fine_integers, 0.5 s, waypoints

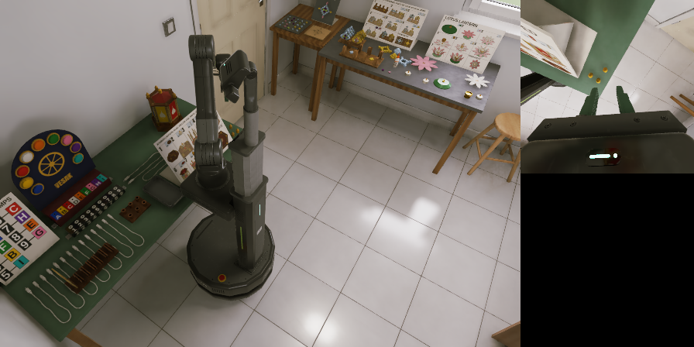R 294 -442 229, 1 0 -100, 53 -85 0, 33. Base. Camera -686 750 1469, 33 -53 -78, -84 -54 1
29377,-44218,22949,-30168,-8743,-119,3300,0,0,0

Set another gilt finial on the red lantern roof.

22987,-43599,11899,-29496,-10821,-67,3300,11,1,-1
